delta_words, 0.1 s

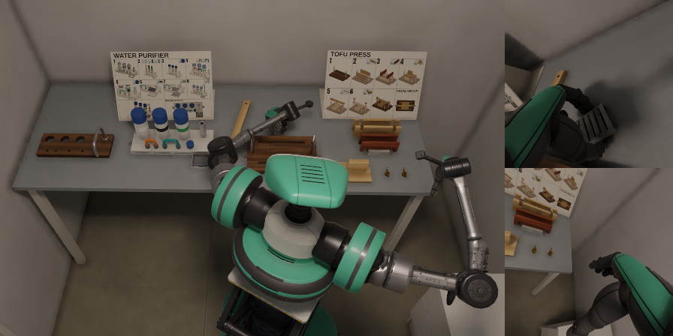R 620 1227 863, 0 100 0, 50 0 87, 96, tips 15 -12 123, 21 106 124, 4 106 125, -13 107 122, -28 104 102. L 127 1512 1344, 0 100 -1, 49 -1 -87, 56, tips 15 -11 124, 23 -82 125, 6 -82 125, -10 -40 66, -22 -39 60. Base. Camera 1533, 1 80 59, 100 -1 0

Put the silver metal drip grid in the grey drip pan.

R right 0t500500500i500500500m500500500r500500500 L up 1 tipaway 0 open 1t500501500i500500500m500500500r500500499l500500500 B500500500
